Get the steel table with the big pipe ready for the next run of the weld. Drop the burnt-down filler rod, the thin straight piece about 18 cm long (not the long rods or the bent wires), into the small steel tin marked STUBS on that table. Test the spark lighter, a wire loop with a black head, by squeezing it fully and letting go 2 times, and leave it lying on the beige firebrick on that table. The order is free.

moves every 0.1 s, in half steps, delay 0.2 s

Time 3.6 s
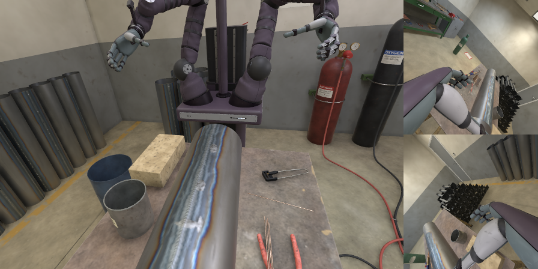C531 R435524435540533414410534471114t515476637i521609641m504609641r487610636l472611618e498483556 L577524421412528461455477586114t515524637i521391641m504391641r487390636l472389618e587493552

hold
Lm500502500
Li498500500m500520499r500512501l500503502
Li496500500m500553482r501549491l498528508
Li495500500m502565459r502571464l501567494
Li496500500m503549444r504560438l505575460
Lr503529451l507546439
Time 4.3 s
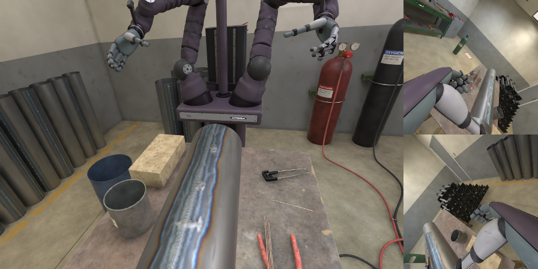C531 R435524435540533414410534471114t515476637i521609641m504609641r487610636l472611618e498483556 L577524421412528461455477586099t515524637i518391641m504430631r488424633l471407625e587493552

Lr501506472l504512453
Lm500501495r500500490l502498480
Lt500499500i500501500m500500498l501499495
L493506492499504496500t500489502i500512500
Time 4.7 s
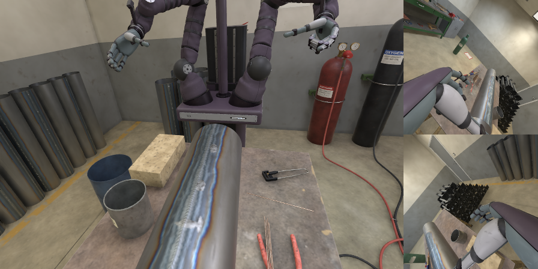C531 R435524435540533414410534471114t515476637i521609641m504609641r487610636l472611618e498483556 L577524421412528461455477586082t515525637i515391641m507465581r491468572l477469565e587493552

L488516481498508492500t500487502i500512500
L478534463497516484500t500485502i500512500
R499500498 L469550447495524477500i500512500
L460562433492530469500i500512499
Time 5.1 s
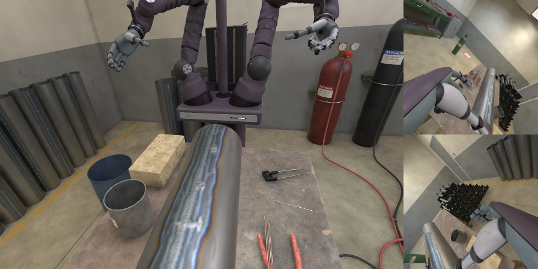C531 R435524436540533414410534471114t515476637i521609641m504609641r487610636l472611618e498483556 L576526419412531465457480588064t515513639i515403641m507465580r491468570l478469563e590492549

L454568427492534467500i500512494
R497500499 L453570423489534466500t500496497i500512486
L451572423490534468500t500492496i500512484
L449574424490534468500t500488490i500511489
